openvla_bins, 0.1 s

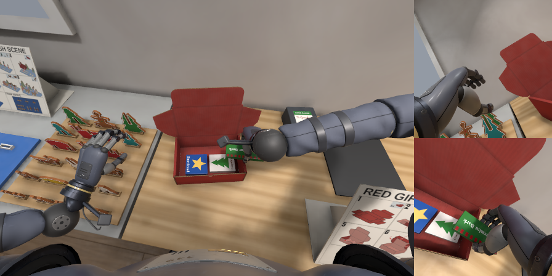R 133 40 610, 0 57 82, 8 -82 57, 50, tips 15 9 124, 21 74 125, 4 74 125, -13 74 122, -27 69 109. L -254 25 530, 28 -39 88, -16 88 44, 55, tips 15 -12 124, 21 -82 125, 4 -82 125, -13 -82 122, -28 -84 109. Base. Head 0 56. Camera 1449, 0 -57 -82

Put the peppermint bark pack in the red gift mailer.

108 129 128 128 123 124 94 128 128 128 128 128 128 128 128 128 128 128 128 128 128 128 128 128 128 128 128 128 146 128 128 128 128 128 128 128 128 128 128 128 128 128 128 128 128 128 128 128 128
